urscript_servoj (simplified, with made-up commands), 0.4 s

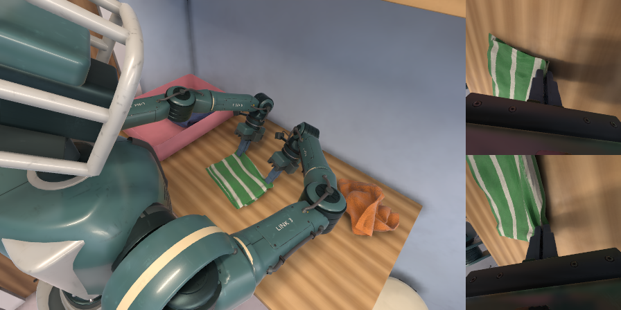R joints 76 13 -89 52 -74 92 -41, 502 -67 791, -42 21 -88, 88 -16 -45, 2. L joints 80 -3 -109 22 -67 99 105, 531 98 785, -45 4 -89, 88 -16 -45, 4. Torso joints 330. Base. Camera 19 -340 1475, 50 47 -72, 70 -72 2
right: servoj([1.3272, 0.2320, -1.5573, 0.9018, -1.2923, 1.5995, -0.7122])
right: rq_move(250)
left: servoj([1.4034, -0.0492, -1.9014, 0.3900, -1.1750, 1.7334, 1.8264])
left: rq_move(247)
set_torso([0.330])
set_base([0.000, 0.000, 0.0000])

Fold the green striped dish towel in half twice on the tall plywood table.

right: servoj([1.3333, 0.2347, -1.5611, 0.9084, -1.3069, 1.5845, -0.7109])
right: rq_move(204)
left: servoj([1.4079, -0.0443, -1.8999, 0.3988, -1.1777, 1.7166, 1.8287])
left: rq_move(205)
